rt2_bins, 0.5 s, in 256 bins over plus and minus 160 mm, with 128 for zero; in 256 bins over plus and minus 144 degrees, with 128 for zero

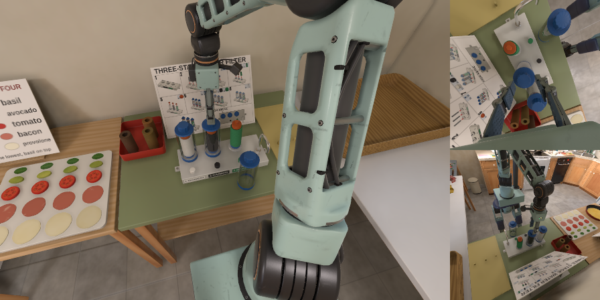R 517 21 247, -1 0 -100, -98 21 1, 53. Base. Head -15 52. Camera -7 115 715, 60 -16 -78, -26 -96 0

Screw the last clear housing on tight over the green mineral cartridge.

0 108 116 140 128 128 177 158 128 128 128 128 128
